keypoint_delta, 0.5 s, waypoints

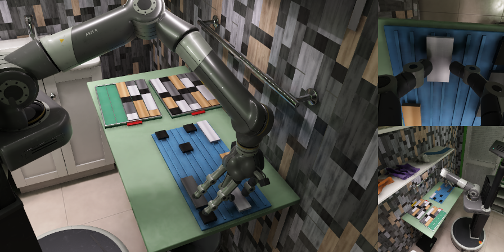R 174 770 665, 0 100 0, -92 0 -40, 25, tips 0 -25 176, 30 122 159, 0 23 178, -30 125 157. Base. Camera 818, 2 62 79, 100 -3 0

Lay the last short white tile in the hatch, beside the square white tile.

R500505500479500490522500509t500505500i500502498m500495500r500500500 B500500500
